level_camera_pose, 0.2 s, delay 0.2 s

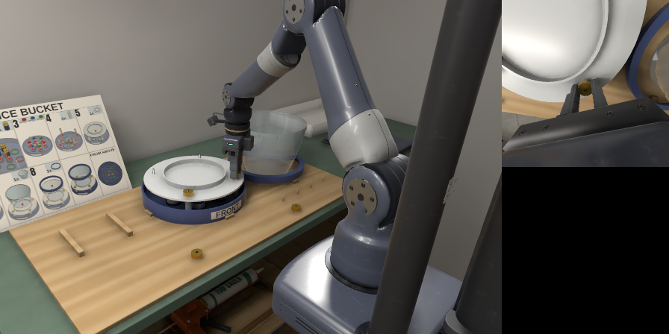R -21 485 1000, 0 100 -1, 28 1 96, 24. Base. Camera 583, 2 42 91, 100 -4 0
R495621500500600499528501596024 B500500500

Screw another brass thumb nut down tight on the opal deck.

R495621500500600500591500542000
